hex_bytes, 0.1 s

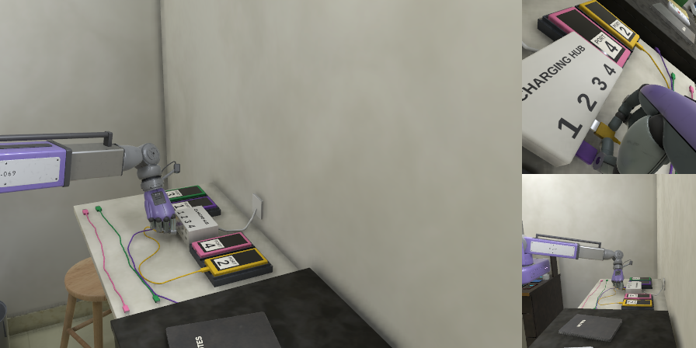R -245 767 1338, 2 99 15, 45 13 -88, 0, tips 18 35 105, 19 60 102, 7 32 70, -8 29 64, -17 31 56. Base. Camera 781, 1 39 92, 100 -3 0

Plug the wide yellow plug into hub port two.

809802801800800800FFF800800800800800800800800800800800800800800800800800800
